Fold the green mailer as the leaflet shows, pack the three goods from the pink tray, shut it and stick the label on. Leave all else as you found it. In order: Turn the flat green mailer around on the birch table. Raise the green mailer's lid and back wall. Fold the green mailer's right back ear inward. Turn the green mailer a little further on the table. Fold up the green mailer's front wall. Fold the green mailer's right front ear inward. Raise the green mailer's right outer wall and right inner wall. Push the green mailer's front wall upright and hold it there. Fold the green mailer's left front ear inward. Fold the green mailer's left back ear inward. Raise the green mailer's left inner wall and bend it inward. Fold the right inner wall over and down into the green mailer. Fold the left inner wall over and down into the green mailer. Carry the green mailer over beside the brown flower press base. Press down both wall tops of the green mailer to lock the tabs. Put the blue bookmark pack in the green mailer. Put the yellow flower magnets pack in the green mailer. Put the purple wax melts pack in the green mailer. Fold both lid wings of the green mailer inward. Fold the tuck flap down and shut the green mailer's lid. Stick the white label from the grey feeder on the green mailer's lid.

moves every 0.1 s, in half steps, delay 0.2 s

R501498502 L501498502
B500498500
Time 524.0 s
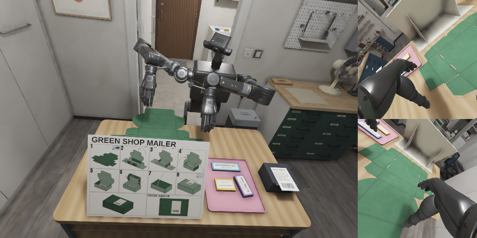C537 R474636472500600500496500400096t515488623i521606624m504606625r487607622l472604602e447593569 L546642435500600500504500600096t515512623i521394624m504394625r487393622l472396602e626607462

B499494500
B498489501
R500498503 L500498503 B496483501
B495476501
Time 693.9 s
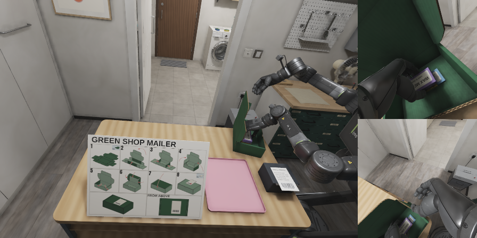C537 R624611480446575461480533592022t515529625i521565625m504565625r487566622l472568610e713593522 L615663442501600503597500476046t515487625i521426626m504426625r487427622l472430609e648621355

Lt500502500i500497500m500497500r500496500l500496500
Lt500507500i500491500m500491500r500490500l501490500
Lt500504500l501489500
Lt500502500
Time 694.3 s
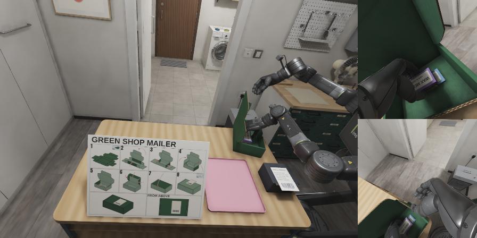C537 R624611480446575461480533592022t515529625i521565625m504565625r487566622l472568610e713593522 L615663442501600503597500476053t515490624i521422626m504422625r487421622l472425609e648620355

Lt500499500l500495500
Ll499496500
hold
L503490498
L506472495
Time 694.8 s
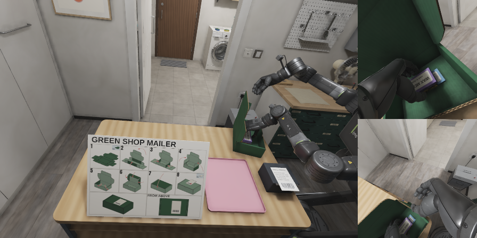C537 R624611480446575461480533592022t515529625i521565625m504565625r487566622l472568610e712593522 L615663442501600503597500476060t515491624i521416626m504416625r487415622l472414609e648620355

L511444492
L515416487
L518402470503498500500t500494500i500505500m500505500r500506500l500505500e491450477
L516406447507496500500t500489500i500511500m500511500r500511500l500511500
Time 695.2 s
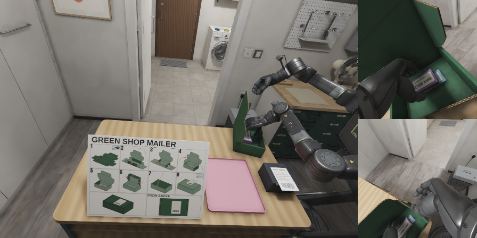C537 R624611480446575461480533592022t515529625i521565625m504565625r487566622l472568610e712593522 L617653441501600503597500476060t515491624i521416626m504416625r487415622l472413609e647616355

L509416424514494499500t500488500i500512500m500512500r500512500l500511500
L504428408524490500500t500489500i500512500m500512500r500512500l500510500
R498502494 L494436400532486499500t500490500i500506500m500507500r500505500l500509500
R494506492 L481442403533484498500t500496500i500506500m500505500r500506500l500504500
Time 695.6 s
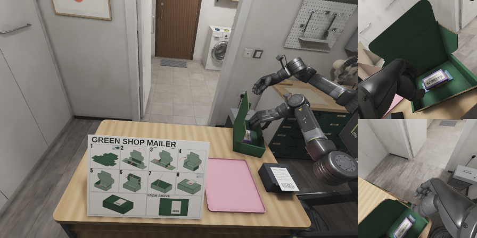C537 R624611480446575461480533592022t515529625i521565625m504565625r487566622l472568610e712593522 L619636428500599514598503481036t515479625i521428626m504428625r487428622l472425610e646610340

R489514491502500499500 L461440412534484500500t500497500i500504500m500504500r500504500l500504500e525502398
R485518489503498500500 L440442425534486500500i500502500m500501500
R483520487503498500500 L424448444534486500500t500493499i500504499m500502500
R483520487503498500500 L413460459533484501500t500499500i500501500
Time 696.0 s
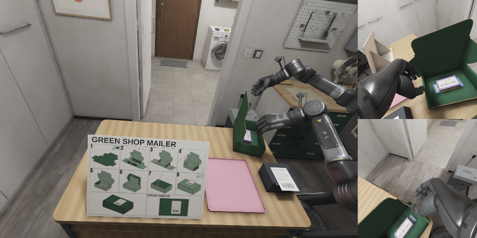C537 R622614478447576462480532592022t515529625i521565625m504565625r487566622l472568610e710594520 L612623411497593537600506493025t515474625i521434626m504434625r487434622l472431610e651611319

R485518489502498499500 L420476479528486502500t500495499i500503500m500502500
R490512493 L439492495520490500500t500501500i500499500m501500500
R495506496500498500500 L464500504514494499500m500499500
L485498503m500499500
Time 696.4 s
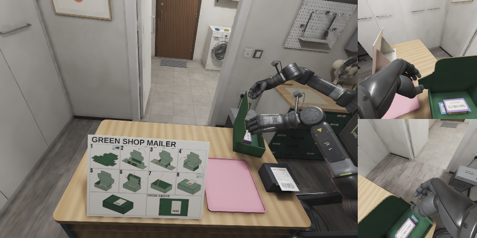C537 R618618476448576462479531593022t515529625i521565625m504565625r487566622l472568610e708596519 L595618406493584554600506503019t515470624i521436625m504435625r487434622l472432610e653614315

hold
R503496498
hold
hold
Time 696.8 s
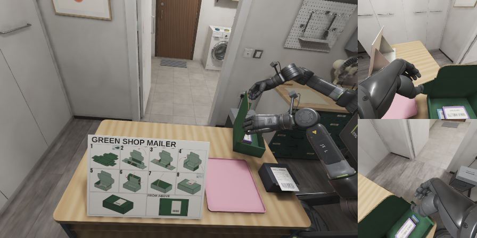C537 R618619476448576462478531592022t515529625i521565625m504565625r487566622l472568610e707596518 L593618406493582557600506505022t515471624i521435625m504434625r487434622l472432610e653615315

L503500500
R502498503 L504500502
hold
hold
hold
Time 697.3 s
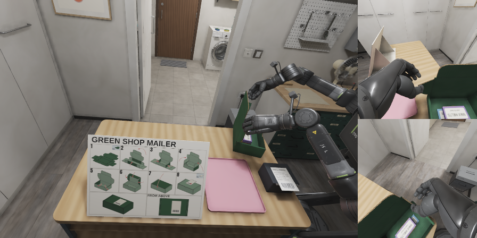C537 R618619476448576462478531592022t515529625i521565625m504565625r487566622l472568610e708596519 L593618407493582557600506505022t515471624i521435625m504434625r487434622l472432610e653615315

R496506495500502500500 L499506506500504500500
R490516493498502501500 L495516514500508500500
R483526487 L495528521500510500500
R479530485497502500500t500503500i500497500m500497500r500497500l500497500 L496532525500508500500t500498500i500502500m500503500r500503500l500504500
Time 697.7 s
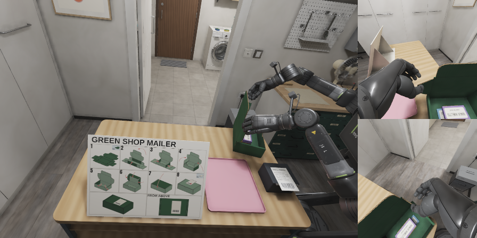C537 R617620475447576462478532592022t515529625i521565625m504565625r487566622l472568610e707597518 L593620408494582557600506502022t515471624i521435625m504434625r487434622l472432610e653616316

R481528484t500506500i500495500m500495500r500495500l500494500 L499530526t500496500i500504500m500505500r500506500l500506500
R485522486i500495500m500495500r500495500 L501524519501502502500m500505500l500506500e499508508
R492512493t500505500i500495500m500495500r500495500l500494500 L503514510t500496500i500504500m500505500r500506500l500506500
R496504495t500505500i500495500m500495500r500495500l500494500 L504504505t500496500i500504500m500505500r500506500l500506500
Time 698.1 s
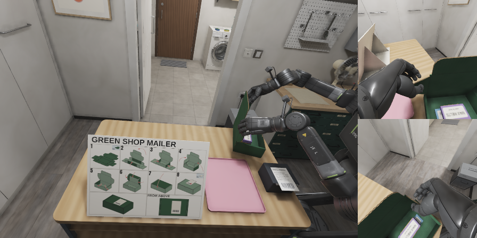C537 R613627472447576461479533592013t515533625i521561625m504561625r487562622l472563610e703600515 L592627413496582557600506498015t515468624i521438625m504438625r487439622l472437610e652619319

Rt500505500i500495500m500495500r500495500l500494500 Li500504500m500505500r500506500l500506500
Rt500505500i500494500m500495500r500495500l500494500 Lt500496500i500504500m500505500r500506500l500506499
R503498498498502501500t500505500i500499500m500501500r500495500l500495500 L502498499500496500500t500496500i500505500m500505500r500505500
R503498498496504501500t500505498i500497499m500499499r500494500 L504498499500490500500t500496500i500505500m500505500
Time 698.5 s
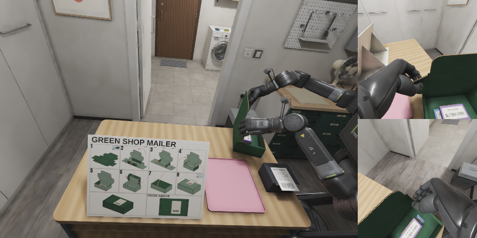C537 R612627472447576461479533592004t515538625i521557626m504556626r487556622l472556610e703600515 L592627414496582558600506498006t515464624i521442625m504444625r487446622l472444610e652619319

R503498498496506501500t501513495i500494497m500497498 L510498500499480498500t500496500i500505500m500504500l500501500
R503498498493508500500t502519492i499489495m500493497r501496499 L513498501499470498500t500497499i500501499m500501499r501502499l500503500
R502498496494506502500t502520492i499489496r501495498 L514498502500464497500t501490496i499504498m500502498r501503499
R502498499494506502500i499490496 L515498504500462497500t502482493i499507497m500504497r501504498
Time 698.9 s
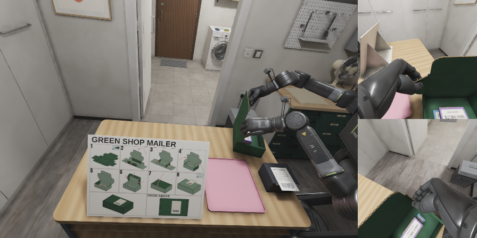C537 R612627471446574461483536592002t515539624i521555625m504556625r487553623l472553610e702600515 L593627413489582556599505511000t515463625i521447625m504448626r487448622l472447609e652619321

R502498496493506500500m501495498 L515498504501462492500t502480492i499508497m500505497
R502498496491508501500 L514498505503464488500m501506498r501505498
R502498496491508501500 L512498506507464485500l500501500
R502498496491508501500e500498500 L513498508508464484500e489492540
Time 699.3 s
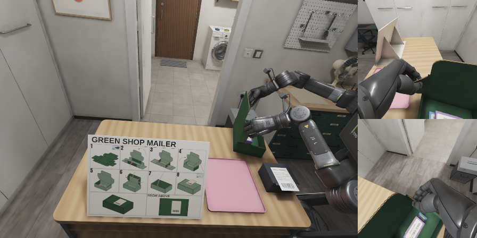C537 R612627471443573461487539591002t515539624i520555625m504556625r487553622l472553610e702601514 L595627414479582553593500537000t515461624i521448625m504447625r487447622l472449609e650619327

R502498496491506501500 L513498508510464483500m500506497e491492539
R504498495491506504500 L513498508513466483500
R505498494491508504500 L511500509515468484500
R505500494492508506500 L513500508518468484500
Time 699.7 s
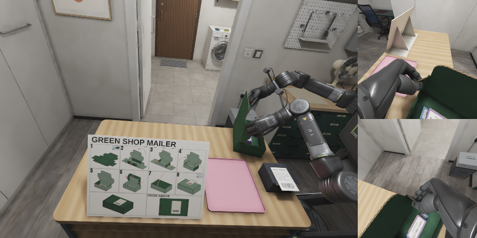C537 R612627471441570461492543590003t515538625i520555625m504556625r487553622l472553610e702601514 L597627415474581553580487559000t515461624i521448625m504448625r488448622l472450609e648618335

R507500492492506506500i500492497 L513502508521468485500
R507500492490506507500 L513502508523470488500
R507500492490508507500 L513502508525470490500
R507500490490508507500 L513502508526470491500
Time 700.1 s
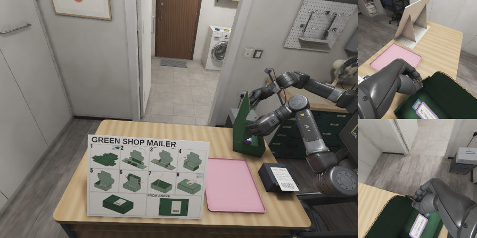C537 R613628470436567462495546589004t515537625i521555625m504556625r487553623l472553610e702602515 L599628417469576557563471572000t515462624i521449624m504448625r488449622l472450609e648620340

R506500491492506506500 L514502509528470494500
R507502492493504508500 L516502508529474499500t503479492i500505498r500503498e505522506
R516506491498500514500 L522506506525482507500
R525510490504496519500 L530512503521492515500
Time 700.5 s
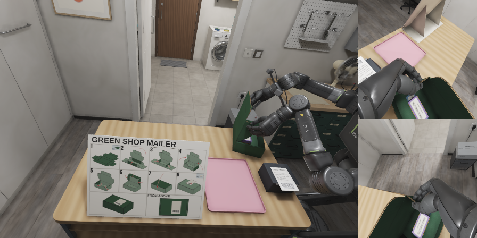C537 R614628469432563464498548588005t515535625i521555625m504557625r487553623l472553610e703603515 L601628418459567562546457578003t515465625i521449624m504446625r488448622l472450609e649625343

R533518488509492526500 L539518499513502525500
R539524486511488532500t502524491i499493498m500495499r501494497 L544522495508508531500i499505498r500502499
R539526486514486532500e540560525 L544526495503514535500
R535528487517484530500e540578518 L539526496499516536500
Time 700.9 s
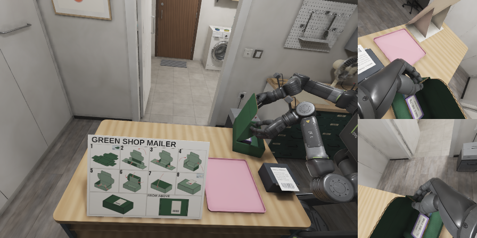C537 R620630468423554465487541591005t515536625i521555625m504557625r487553623l472553610e709608520 L607631417447554565551460576004t515465625i521448625m504445626r487448622l472450609e651631338

R529528489520482527500e538580512 L533526498492516533500
R526526488523482528500e540574508 L529524499488516531500
R523528488524482527500i500491496e541572505 L527526500484514529500e513522478
R521526487527482523500e540568501 L525526504480512527500i500508497m501510496e515528489
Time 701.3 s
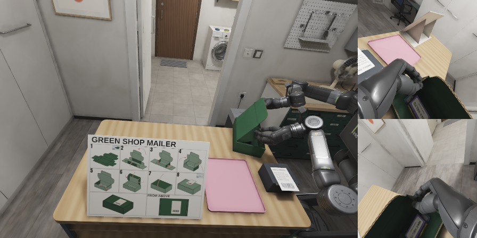C537 R626635467417542465472522593004t515538625i521556626m504557626r487552622l472553610e716622523 L613635415440544567565479573002t515463624i521446625m504445626r487448622l472450609e654636330

R519528489528484522500e543566498 L524526502476510525500e512526496
R516528488528484522500t502520492i499489496m500493497r501497499e542552499 L521526505475510523500e513524498
R516530488531486522500 L519528506474508522500e514526499
R515532489533486521500 L520530503472508523500e512520499
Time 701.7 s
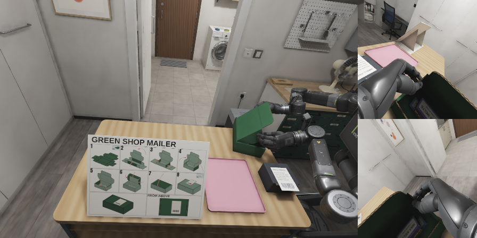C537 R630639466413535465462498592003t516540624i521558626m504557626r488550621l472553610e725634523 L617639414434542562570504571000t516461624i522445625m504446626r487450621l472450609e657640328

R513534491533486521500t499518492 L518530504472506523500m500507496r501501500
R511536492530486520500 L515532504472506523500e509518499
R511538492529488523500m501497498 L514536505475506523500e519530499
R511542492527490523500 L512540503479504523500t498482493i498512496m500503499e526538496
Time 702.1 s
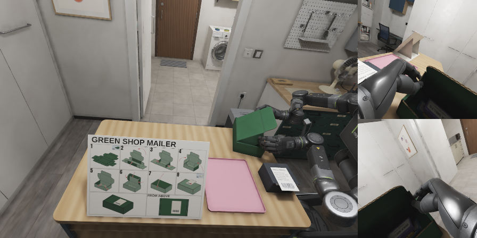C537 R633644466410528466459471586003t519540624i520560626m504555625r488548620l472553610e731639523 L620644413428541556569528567000t518460624i522443626m504450624r488450621l472450609e659644328

R509538491519490519500t495518492m500498499 L510536503486504518500e525536494
R507534492512492513500 L507532502492504513500e522530493
R504524492508494507500t493518493i500484495 L502522503t496484493i500514495r500501500
L500512503498502501500
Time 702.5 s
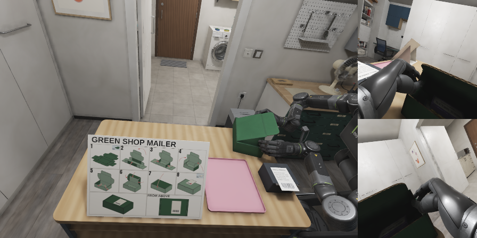C537 R635650466407518467462454580003t520540624i520562627m504554624r488548620l472553610e734643522 L622650413423536553564544563000t519459624i520441627m504450624r488451621l472450609e664651327

hold
Rt492517493 Lt494485493
R499512496500494497500t495512495i500487496m500498500 Lt495488495i499511496m500501499
Rt498504499i500495499m500499500 Lt498496499i500504499
Rt500499500i500501500m500501500r500501500l500501500 Lt500501500i500499500m500499500r500499500l500499500
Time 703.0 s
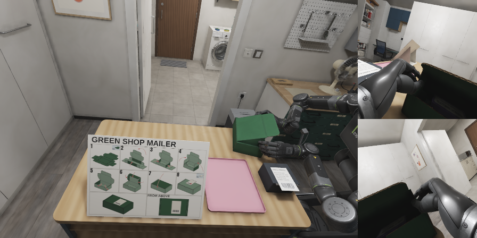C537 R635650465407517467463452580003t519540624i520562627m504555625r488549621l472553610e734644522 L623651413422534553563545564000t520459624i522441627m504451624r488451621l472450609e664652327

Rt500499500i500502500m500502500r500501500l500502500 Li500499500m500498500r500498500l500498500
Rt500498500i500502500m500502500r500502500l500503500 Lt500502500i500499500r500498500l500497500
Rt500498500i500501500m500503500r500502500l500503500 Lt499503500i500499500m500497500r500498500l500497500
R496510498t499493500i500503499m500506500r500507500l501506500 Lt499506500i500497499m500493500r500496499l500494500
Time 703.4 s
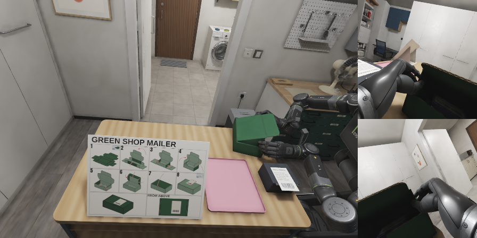C537 R635650465408517466462452579007t520539625i519565627m503556625r489552621l472554610e735644522 L623651413423535553563545563002t520460624i522438627m504449624r488449621l473449609e664652327

Rt497492500i501503498m500507500r499515501l500511500 Lt497512500i499491498m500488500r499483500l499486500
Ri502500498r499514501l500509500 Lt496512501i499490498m500487501r500486500l499487501
Rt497496500i502498499r499508500l500507500 Li499493498m500488501l500487500
Ri501497500r500501500 Lt498505500i500499500r500494500l501492500
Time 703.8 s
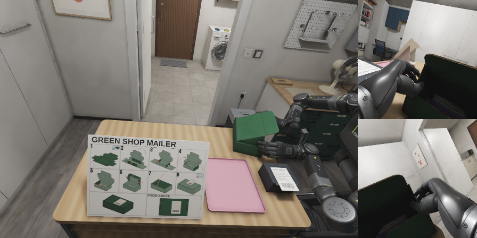C537 R635652465408518465460453579019t518532625i520568626m503562625r488562621l472563610e735644522 L622652414423535553564545563018t518469624i521432626m504440624r488439621l472439609e664652327

Rt498499500i500497500 Li500503500
Lt499501500i500504501
R502498499r500499500 L502498499
R503496498m501500500 L503498498
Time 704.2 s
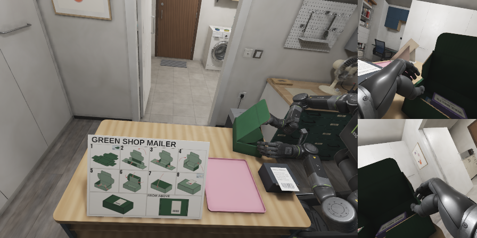C537 R635652465408518465460453579020t516530625i521565625m503564625r488566622l472567610e735644522 L622652414423536553564545562031t516475624i521429625m504431625r488431621l473429609e664652327

R509494496 L509494496
R515490497 L515488494e510512497
R522484499 L524482492e518520497
R526480506502498499500 L530476493e514518499
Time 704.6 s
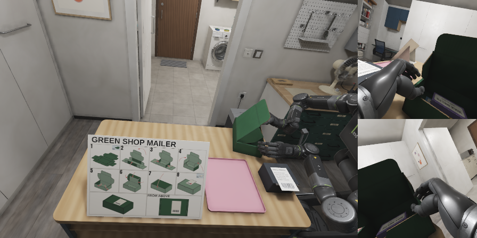C537 R636651464408519465460453579020t515529625i521565625m504564625r488565622l472567610e735643523 L624651413423536553564545562030t515476625i521431626m504431625r488430621l473429609e665653327

R526480526504494495500 L537462493496502501500e514520502
R520480545505490489500 L544448495491504501500e517524510
R507478554505482484500 L544438505482506506500e517526523
R494480554507476480500 L536432516473508507500e509520536
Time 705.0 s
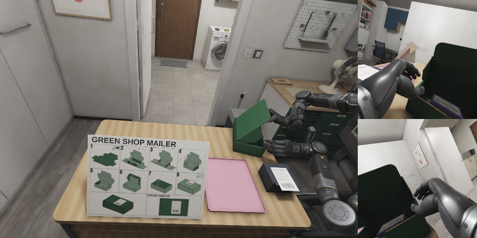C537 R641648469410523462456453576020t515529625i521565625m504564625r488565622l472567610e742637528 L631644412424537553565547560030t515476625i521431626m504431625r488430621l473429609e668657328

R478488548510474476500 L527432527469510508500e502514550
R466490542510474476500 L522434533467510509500e499510560
R456492535510474476500 L517436540467510509500e498508568
R451494528508474474500t500503500i500497500m500498500r500497500l500496500 L513436542464510509500e494502574
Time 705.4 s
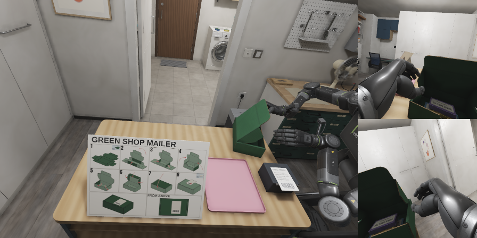C537 R638646479423539449436457564020t515529625i521565625m504564625r488565622l472567610e750623534 L638630417425544549565561544030t515476625i521431626m504431625r488430621l473429609e669660337

R449498522508474474500t500506500i500495500m500496500r500495500l500494500 L511440546464512509500e482482570
R449498518510474476500i500495500m500496500l500494500 L508444549466512508500e468462565
R448498513510474476500t500505500i500495500m500496500r500495500l500494500 L505448551467510509500e465450560
R449500508508474477500t500505500i500495500m500496500r500495500l500494500 L503452552469510508500e468448558
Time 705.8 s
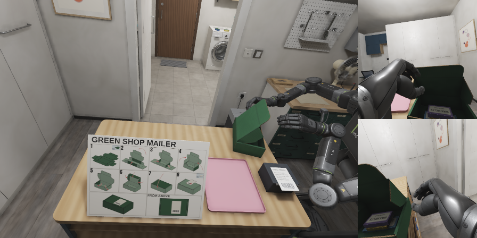C537 R628646484442554439419467548012t515534625i521561625m504561625r488561622l472562610e744613535 L640618427426552543564573522030t515476625i521431626m504431625r488430621l473429609e665657352

R448500506508474477500t500505500i500495500m500495500r500495500l500494500 L500458554468510506500e473446554
R446504507510476476500t500505500i500494500m500495500r500495500l500494499 L496462560468510506500e476446552
R443502507512476476500t500505500i500494500m500495500r500495500 L491466566467510509500e479446550
R445506503512474476500m500495500r500496500 L488472568467512509500e484448546
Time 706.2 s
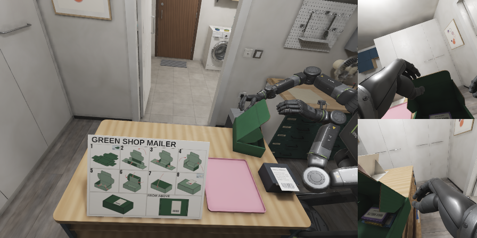C537 R617647486464566433407479530001t515539625i521555626m504556625r488555622l472555610e727593529 L639610439426558535561579499030t515476625i521431626m504431625r488430621l473429609e660646364

R446508497510474476500t500505499i500497499m500499500 L480482564475510506500e490460537
R447510492510474476500t501512496i499493497m500498499 L474490559484506505500e497470530
R448514483511474475500t501514495i499492497m500498499e407518427 L477498539491504501500
R452512475510474476500t501506498i499496499m500499500e413546425 L484500519
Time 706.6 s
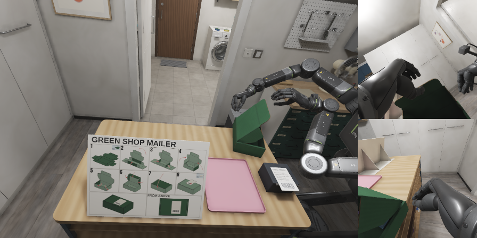C537 R606650486489574434401495510000t515543625i521552626m504552625r488551622l472553609e705583514 L635606453425560528557580480030t515476625i521431626m504431625r488430621l473429609e657637372

R460514465510476476500t501504499e422560423 L492502503
R469510458510478480500e432562423
R481512457507484485500t501503499i500496499e452558438
R491506464504492492500e472538466
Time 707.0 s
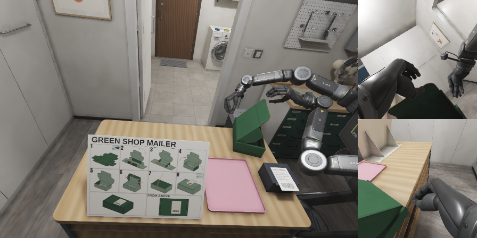C537 R598653480514579440401512492000t514543625i521552626m504552625r488551622l472553609e689594498 L633607456426561528557579478030t515476625i521431626m504431625r488430621l473429609e657636373

R497502480t501503499i500497499e487518482
R501498492500500500500e491508491
hold
L500500497
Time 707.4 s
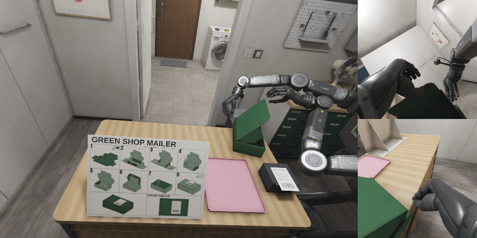C537 R597655475519579442402516489000t514542625i521551626m504552625r488551622l472553609e686598493 L633607456426561528557580479030t515476625i521431626m504431625r488430621l473429609e657636373

hold
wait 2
Rt501503498i500499499
hold
R504498495 L501496494
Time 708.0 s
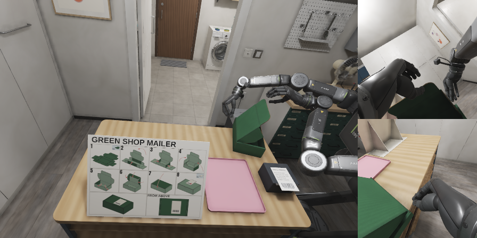C537 R597655475519579441402516489000t514542625i521551626m504552625r488551622l472553609e686598493 L633607456426561528557579479030t515476625i521431626m504431625r488430621l473429609e657636373

Rt501506498
hold
hold
R504502492 L497508500502498503500
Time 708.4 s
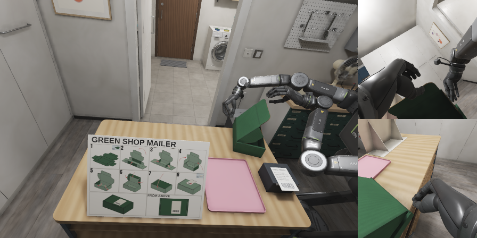C537 R597655475519579441402516489000t514540624i521549625m504551625r488551622l472553609e686597493 L633607455426561528557579479030t515476625i521431626m504431625r488430621l473429609e657636373

R504508485500498500500i501501500 L493518500t500496500i500504500m500502500r500502500l500503500
R505516476t501505499e500512503 L488528501502498506500t500494500i500506500m500505500r500504500l500505500
R506520471500498500500e499514506 L484530502502498506500t500494500i500506500
R510516476e503506510 L484530502502500506500t500495500i500506500m500505500r500504500l500505500
